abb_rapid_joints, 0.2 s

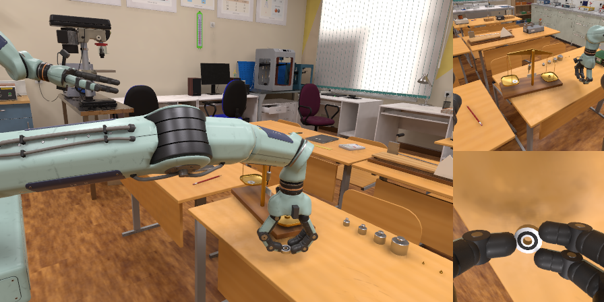R joints 25 70 40 53 143 -85 -114, 769 -335 46, 2 0 -100, 89 -45 2, 19, tips 0 -23 159, 15 19 160, -15 17 160. L joints 40 -17 5 146 70 66 -65, 469 260 444, 81 -54 -22, -54 -84 6, 152, tips 0 92 177, 15 -91 178, -15 -91 178. Torso joints 507. Camera 211 -836 538, 55 79 -28, 82 -57 3
T_ROB_R: MoveAbsJ [24.8,69.8,39.8,52.8,143.4,-84.6,-113.5], vmax, fine, tool0;
T_ROB_R: g_MoveTo 18.7;
T_ROB_R: Set_thumb [0.0,-23.4,158.6];
T_ROB_R: Set_index [15.2,18.8,160.2];
T_ROB_R: Set_middle [-15.2,16.8,160.1];
T_ROB_L: MoveAbsJ [39.9,-17.2,4.9,145.8,70.2,65.8,-64.6], vmax, fine, tool0;
T_ROB_L: g_MoveTo 152.3;
T_ROB_L: Set_thumb [0.0,92.1,176.6];
T_ROB_L: Set_index [15.2,-90.6,178.0];
T_ROB_L: Set_middle [-15.2,-90.6,178.0];
Set_torso [507.4];

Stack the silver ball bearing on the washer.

T_ROB_R: MoveAbsJ [25.4,65.6,41.5,60.5,142.0,-79.3,-110.8], vmax, fine, tool0;
T_ROB_R: g_MoveTo 4.1;
T_ROB_R: Set_thumb [0.0,-20.4,157.3];
T_ROB_R: Set_index [15.2,16.8,159.1];
T_ROB_R: Set_middle [-15.2,14.1,159.0];
